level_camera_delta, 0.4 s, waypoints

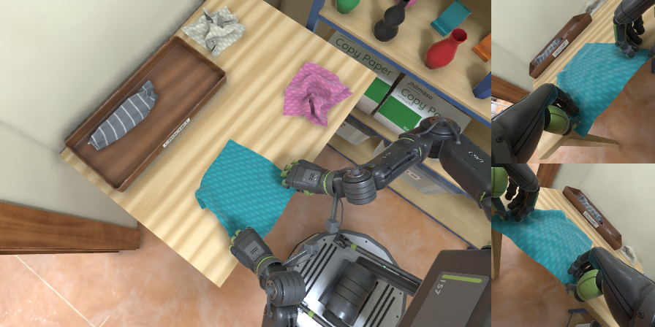R 142 912 171, -7 100 3, -91 -8 40, 17, tips 15 31 124, 21 63 125, 4 63 125, -13 63 122, -28 65 109. L 23 914 22, -5 100 4, 65 6 -76, 6, tips 15 -37 124, 21 -57 125, 4 -58 125, -12 -58 121, -28 -59 109. Base. Camera 933, 1 97 25, 100 -1 0

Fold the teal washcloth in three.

R501502501501500503514t500492500i500507500m500508500r500508500l500508500 L506500493499500499518t500510500i500491500m500491500r500490500l500489500 B500500500
